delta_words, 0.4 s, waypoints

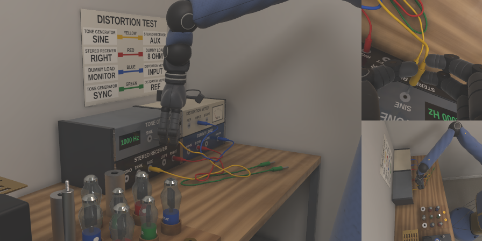R -29 277 1072, -8 100 4, -17 2 -99, 6, tips 0 -17 158, 15 14 160, -15 8 162. Base. Camera 403, 0 19 98, 100 0 0

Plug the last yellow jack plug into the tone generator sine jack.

R left 10 up 1 away 6 tipnear 1 close 6t500511494i500492496m500487493 B500500500
